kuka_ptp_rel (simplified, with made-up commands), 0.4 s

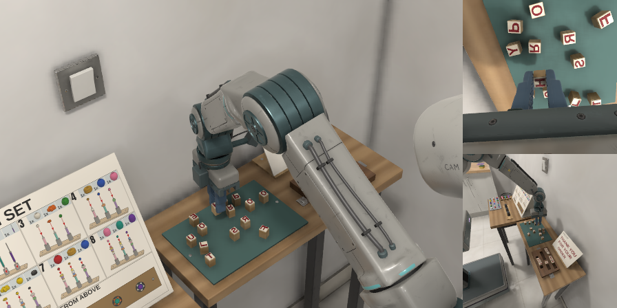R joints -1 50 -14 84 15 48 81, 646 -87 57, 0 0 -100, -99 16 0, 16. Torso joints 525. Base. Camera -171 533 1056, 59 -48 -64, -65 -76 -3

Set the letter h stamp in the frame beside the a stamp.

PTP_REL {A1 7.65, A2 0.13, A3 0.29, A4 -2.19, A5 -0.54, A6 2.10, A7 -8.45}
GRIP(0.0)
